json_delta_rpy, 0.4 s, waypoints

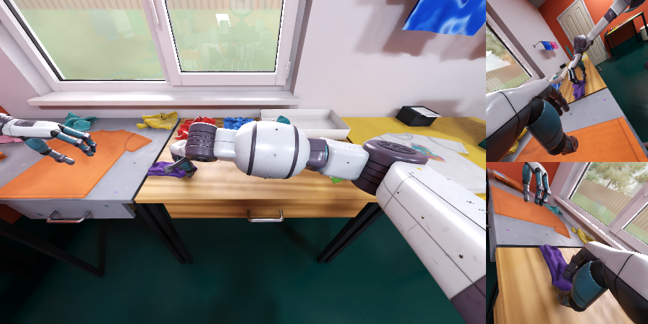R 703 218 787, 14 13 -98, 75 64 19, 29, tips 21 33 153, 30 82 155, 6 83 154. L 708 586 852, 9 -32 -94, -26 91 -34, 60, tips 21 -18 153, 29 -98 155, 5 -98 155. Base. Head 0 42. Camera 265 0 1220, 74 0 -67, 0 -100 0

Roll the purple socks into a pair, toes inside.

{"right": {"position": {"x": 4.8, "y": 4.2, "z": -1.0}, "rotation": {"roll": 2.2, "pitch": -2.8, "yaw": 0.0}, "grip": 0.15, "thumb": {"thumb_x": 0.1, "thumb_y": 4.9, "thumb_z": 0.0}, "index": {"index_x": 0.0, "index_y": -8.1, "index_z": 0.0}, "middle": {"middle_x": 0.0, "middle_y": -6.8, "middle_z": 0.8}}, "left": {"position": {"x": 0.2, "y": 0.2, "z": -0.3}, "thumb": {"thumb_x": -0.2, "thumb_y": 0.0, "thumb_z": 0.0}, "index": {"index_x": -0.1, "index_y": 0.1, "index_z": 0.0}, "middle": {"middle_x": 0.0, "middle_y": 0.1, "middle_z": 0.0}}, "base": {"forward": 0.1, "left": 0.1, "turn_left": 0.0}}
